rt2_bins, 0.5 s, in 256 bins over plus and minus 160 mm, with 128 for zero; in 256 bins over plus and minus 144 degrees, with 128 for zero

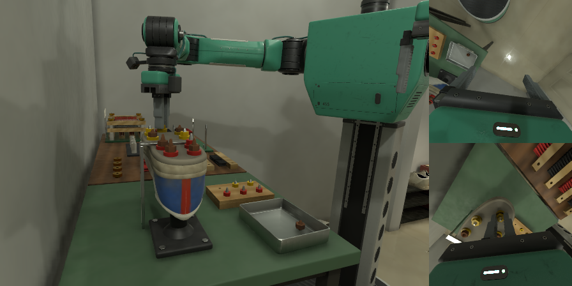R 641 -257 190, 1 0 -100, -87 -49 -1, 15. L 473 252 295, -1 0 -100, 0 100 0, 110. Camera 1001 299 286, -68 -70 -21, -72 69 4

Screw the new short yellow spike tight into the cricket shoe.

0 128 128 128 128 128 128 197 128 128 128 128 128 128 0
